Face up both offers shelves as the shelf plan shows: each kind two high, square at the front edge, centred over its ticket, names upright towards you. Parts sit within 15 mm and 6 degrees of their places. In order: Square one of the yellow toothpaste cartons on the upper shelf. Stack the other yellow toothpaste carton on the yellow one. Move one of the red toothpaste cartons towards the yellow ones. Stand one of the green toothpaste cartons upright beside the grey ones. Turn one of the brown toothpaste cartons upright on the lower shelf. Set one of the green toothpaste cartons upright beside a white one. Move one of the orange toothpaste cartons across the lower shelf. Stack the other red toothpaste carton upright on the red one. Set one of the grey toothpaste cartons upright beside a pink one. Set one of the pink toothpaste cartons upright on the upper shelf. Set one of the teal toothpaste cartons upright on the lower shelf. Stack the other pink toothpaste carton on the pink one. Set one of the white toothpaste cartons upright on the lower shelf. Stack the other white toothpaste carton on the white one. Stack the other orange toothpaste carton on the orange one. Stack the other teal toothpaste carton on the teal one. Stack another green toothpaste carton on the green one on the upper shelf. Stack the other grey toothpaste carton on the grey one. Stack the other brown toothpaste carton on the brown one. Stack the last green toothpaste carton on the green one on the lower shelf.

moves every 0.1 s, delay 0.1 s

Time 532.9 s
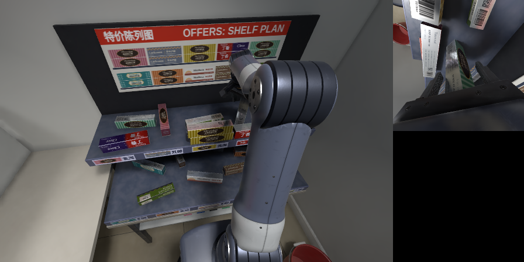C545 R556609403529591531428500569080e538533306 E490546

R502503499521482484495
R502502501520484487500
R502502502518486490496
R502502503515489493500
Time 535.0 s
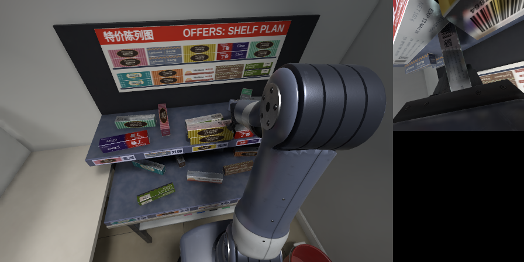C545 R557612405529551581406500534041e537529292 E490546

hold
hold
R501499500
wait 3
R501494499
R502488500500500499500
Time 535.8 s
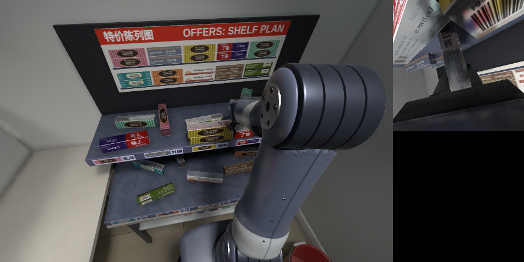C545 R557611405529551581406500534041e537529292 E490546

R504485501498499495500
R507484502495497492500
R510484502493495490500
R512486503492495488500
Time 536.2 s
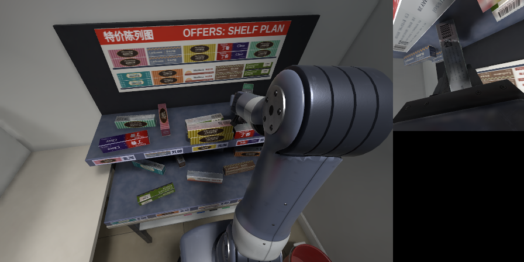C545 R559605406531552579405509531041e538528290 E490546

R514488503491494487500
R515488503489493486500
R517488502487491485500
R520490501485490484500
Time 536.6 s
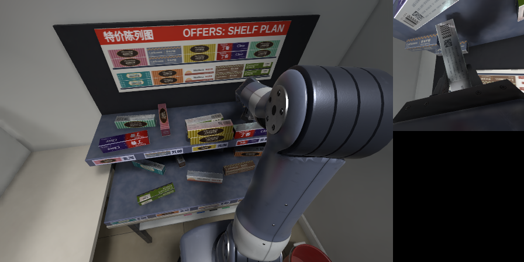C545 R565600407534557574407532518041e538528289 E490546

R524492500484488482500
R526495499481486481500
R529499497478484481500
R532503495476482481500
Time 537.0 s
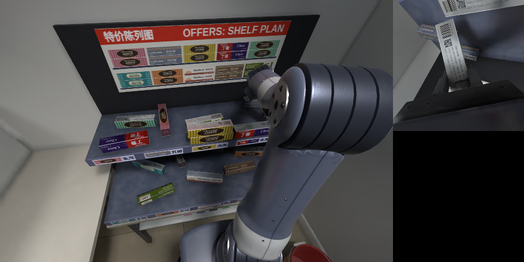C545 R576598407538567564418557489041e540528291 E490546

R535508492474480481500
R538512490471477481500
R539516489469475482500
R540520488469474484500
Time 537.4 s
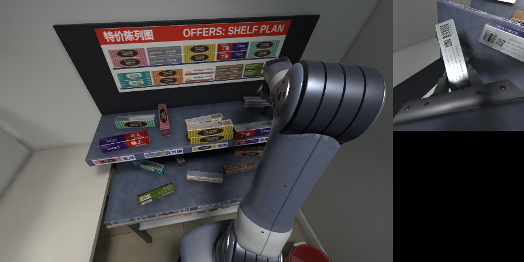C545 R591602404540579547447561442041e544531298 E490546

R539524487469474486500
R537529486469474487500
R533533486471475488500
R527534487475478490500
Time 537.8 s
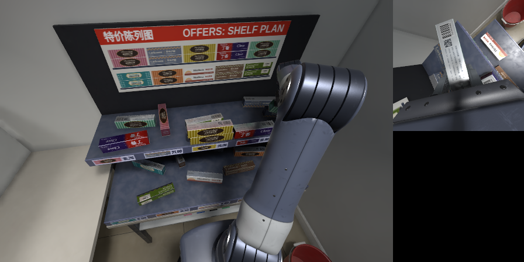C545 R608614399543587524489531406041e552536309 E490546

R519531489480483493500
R513525492485488495500
R506513495493494497500
hold
